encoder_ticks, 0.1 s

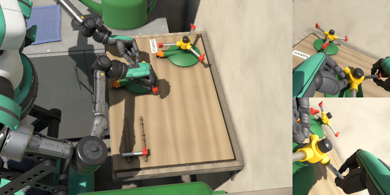R joints 71 11 -84 103 3 -87 58, 516 93 90, 48 -20 -85, 84 40 38, 0, tips 15 35 124, 16 57 125, 7 45 63, -10 42 56, -22 42 51. L joints 92 93 -117 133 -16 -20 164, 458 213 90, 39 -78 -49, -89 -45 0, 0, tips 15 -38 124, 16 -56 125, 6 -43 74, -10 -40 66, -21 -39 60. Torso joints 263. Base. Camera 436 -788 1191, 4 60 -80, 100 -6 1
2851,2176,1095,3218,2086,1053,2705,0,15,35,124,16,57,125,7,45,63,-10,42,56,-22,42,51,3093,3101,719,3557,1864,1816,3914,0,15,-38,124,16,-56,125,6,-43,74,-10,-40,66,-21,-39,60,263,0,0,2048

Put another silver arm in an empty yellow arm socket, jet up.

2849,2162,1093,3211,2083,1046,2706,0,17,49,119,19,43,119,7,45,63,-10,42,57,-21,41,52,3091,3092,716,3555,1855,1809,3925,0,15,-37,124,16,-56,125,6,-44,74,-10,-40,65,-21,-39,60,263,0,0,2048
